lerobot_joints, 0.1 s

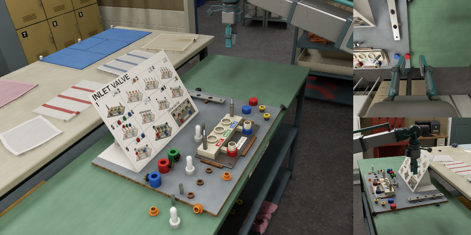R joints 16 103 155 155 0 -103 -16, 772 -206 268, 0 0 -100, 0 -100 0, 34. Torso joints 632. Camera 288 939 709, 48 -69 -54, -85 -52 -9
{"j1.pos": 15.8, "j2.pos": 103.0, "j3.pos": 155.3, "j4.pos": 155.3, "j5.pos": -0.3, "j6.pos": -103.0, "j7.pos": -15.8, "grip.pos": 35, "t1.pos": 631.7}

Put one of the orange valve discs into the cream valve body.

{"j1.pos": 10.6, "j2.pos": 102.6, "j3.pos": 143.2, "j4.pos": 143.2, "j5.pos": 0.0, "j6.pos": -102.6, "j7.pos": -10.5, "grip.pos": 35, "t1.pos": 631.7}
